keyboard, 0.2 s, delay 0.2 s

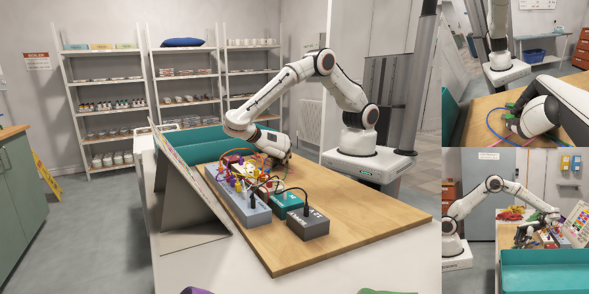R 221 348 968, 17 79 59, 97 -3 -24, 2, tips 23 49 178, 22 81 179, 9 62 106, -14 57 93, -30 55 84. Base. Camera 388, -2 29 96, 100 6 0

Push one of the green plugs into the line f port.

> r7 x1 thumb 0 2 -1 index 0 -3 -1 middle 0 1 -3 ring 0 0 -2 little 0 1 -3
